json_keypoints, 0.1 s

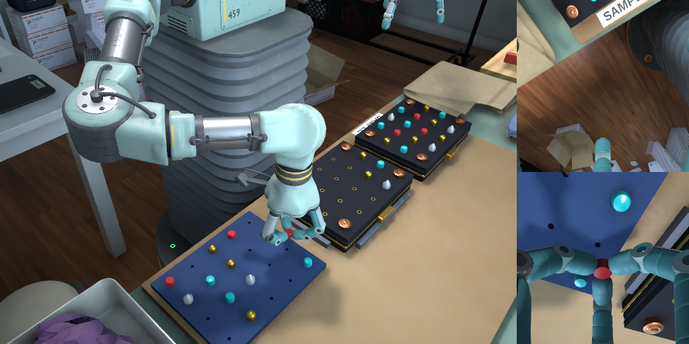R 477 -265 69, 0 0 -100, 8 100 0, 12, tips 0 -14 132, 12 7 132, -12 7 132. L 342 295 305, 0 0 -100, 0 -100 0, 142, tips 0 82 147, 71 -41 147, -71 -41 147. Base. Camera 796 -679 661, -53 55 -64, 72 70 1
{"right": {"points": [476.9, -264.8, 188.8, 476.0, -280.5, 68.7, 478.4, -248.5, 68.8], "thumb": [0.0, -14.3, 131.9], "index": [12.3, 7.1, 131.9], "middle": [-12.1, 6.5, 132.2]}, "left": {"points": [342.7, 295.1, 424.6, 342.5, 214.0, 304.6, 342.5, 376.1, 304.5], "thumb": [0.0, 82.0, 146.6], "index": [71.1, -41.1, 146.5], "middle": [-71.1, -41.0, 146.5]}, "base": [0.0, 0.0, 0.000]}

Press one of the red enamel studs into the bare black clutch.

{"right": {"points": [469.5, -214.5, 216.5, 469.1, -224.2, 96.5, 470.3, -204.2, 96.5], "thumb": [0.0, -11.9, 130.4], "index": [10.3, 5.9, 130.8], "middle": [-9.0, 4.4, 130.2]}, "left": {"points": [343.0, 295.3, 424.5, 342.6, 213.9, 304.7, 342.6, 376.0, 304.3]}, "base": [0.0, 0.1, 0.000]}
